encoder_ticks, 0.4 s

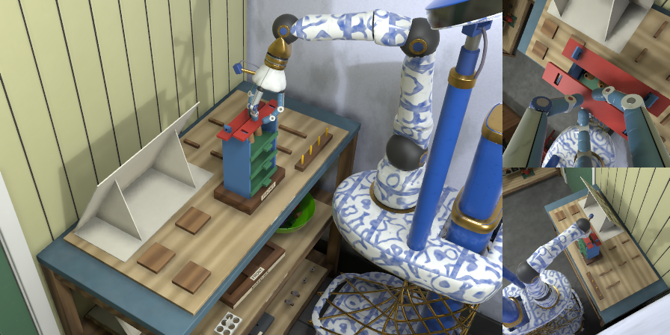R joints -80 -2 -62 101 16 67 102, 430 188 302, 12 34 -93, 4 -94 -34, 22, tips 0 -13 142, 20 7 145, -21 7 145. Torso joints 500. Base. Camera -275 1302 1290, 41 -63 -67, -84 -55 0
1133,2022,1343,3200,2231,2815,3212,22,0,-13,142,20,7,145,-21,7,145,500,0,0,2048

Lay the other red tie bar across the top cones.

1195,2129,1306,3152,2357,2919,3122,7,0,-13,143,9,5,141,-8,5,140,500,0,0,2048
